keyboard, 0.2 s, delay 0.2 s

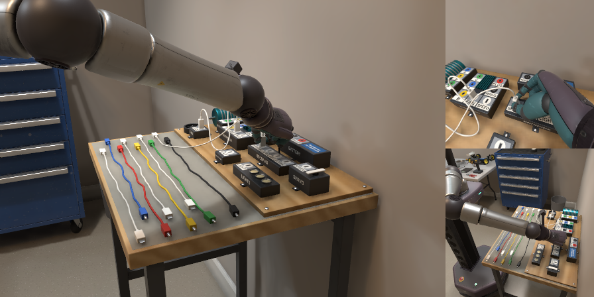R 90 317 934, -22 77 60, 92 -5 40, 3, tips 17 35 124, 15 61 127, 7 45 63, -10 43 56, -22 42 51. Base. Camera 1190, -1 34 94, 100 2 0

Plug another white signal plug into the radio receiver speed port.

> z9 thumb -1 -2 0 middle 0 -1 4 ring 0 -2 4 little 0 -1 3
